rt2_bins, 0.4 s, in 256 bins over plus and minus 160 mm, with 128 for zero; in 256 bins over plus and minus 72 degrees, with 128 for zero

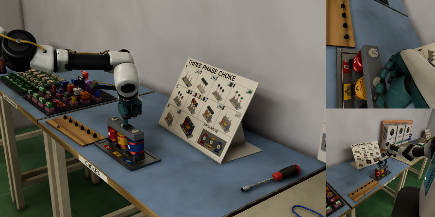R 392 -629 99, -1 0 -100, 82 57 0, 2, tips 17 35 106, 18 60 108, 7 43 70, -10 40 62, -21 39 56. Base. Camera -654 -1461 663, 78 51 -35, 54 -84 -1

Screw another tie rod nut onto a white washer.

0 128 127 128 128 128 125 254 128 128 128 129 128 127 128 128 127 128 129 127 128 128 128 128 128 128
